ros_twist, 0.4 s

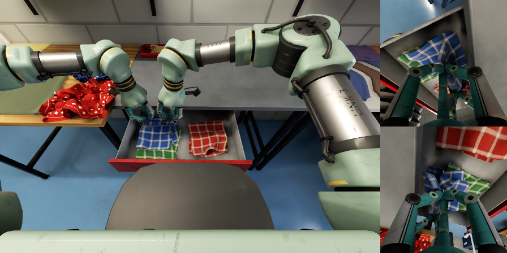R 484 79 782, 3 17 -99, -97 23 1, 3, tips 0 -11 144, 8 3 142, -8 5 142. L 484 178 776, 1 -16 -99, 99 13 -2, 4, tips 0 11 143, 8 -4 142, -8 -6 142. Base. Head 0 52. Camera 101 1 1202, 62 0 -79, 0 -100 0

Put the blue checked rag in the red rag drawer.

right_twist: {linear: {x: -0.015, y: 0.003, z: -0.022}, angular: {x: 0.00, y: 0.00, z: 0.00}}
right_gripper: {position: 0.018}
right_thumb: {thumb_x: 0.000, thumb_y: 0.000, thumb_z: 0.000}
right_index: {index_x: 0.000, index_y: 0.000, index_z: 0.000}
right_middle: {middle_x: 0.000, middle_y: 0.000, middle_z: 0.000}
left_twist: {linear: {x: -0.013, y: 0.005, z: -0.018}, angular: {x: 0.00, y: 0.00, z: 0.00}}
left_gripper: {position: 0.015}
left_thumb: {thumb_x: 0.000, thumb_y: 0.000, thumb_z: 0.000}
left_index: {index_x: 0.000, index_y: 0.000, index_z: 0.000}
left_middle: {middle_x: 0.000, middle_y: 0.000, middle_z: 0.000}
cmd_vel: {linear: {x: 0.000, y: 0.000}, angular: {z: 0.000}}
head: {pan: 0.00, tilt: 0.00}
